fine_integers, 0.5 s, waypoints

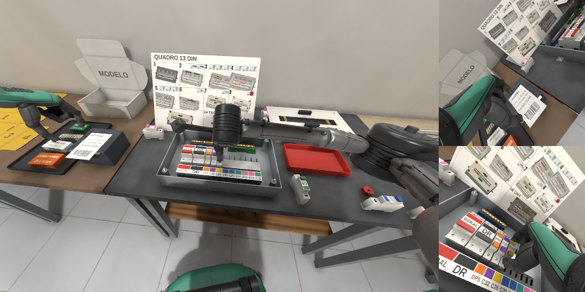R 459 -75 63, 0 1 -100, 96 -26 0, 24, tips 15 20 124, 14 72 125, 6 45 63, -10 43 56, -22 42 51. L 525 355 152, 0 0 -100, -82 58 0, 34, tips 15 -13 124, 15 -81 125, 6 -43 74, -10 -41 66, -21 -39 59. Base. Head -9 38. Camera 145 -13 425, 68 -12 -72, -15 -99 2
45927,-7467,6298,-24930,-19039,-74,2363,1490,2021,12411,1414,7242,12503,639,4525,6264,-985,4284,5571,-2164,4154,5112,52537,35476,15236,14477,-27877,52,3416,1520,-1294,12441,1500,-8072,12530,619,-4348,7434,-1026,-4057,6576,-2122,-3937,5948,0,0,0,-1553,6649

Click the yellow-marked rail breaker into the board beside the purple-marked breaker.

45887,-7432,6650,-24939,-19038,-102,2966,1481,1546,12429,1408,7681,12524,642,4446,6315,-1018,4227,5581,-2124,4153,5109,52446,35455,15233,14608,-27832,25,3407,1513,-1322,12440,1502,-8092,12532,621,-4361,7379,-1028,-4054,6581,-2088,-3942,5958,7,-43,9,-1539,6639
